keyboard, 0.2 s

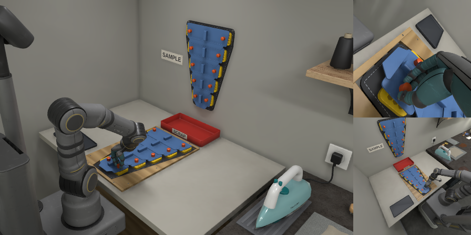R -208 775 1111, 0 100 -1, -71 1 70, 13, tips 13 24 105, 18 51 105, 4 48 105. Base. Camera 809, 2 44 90, 100 -4 0

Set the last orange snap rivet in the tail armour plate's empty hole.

> r4 z4 thumb 0 -2 0 index 0 2 0 middle 0 2 0
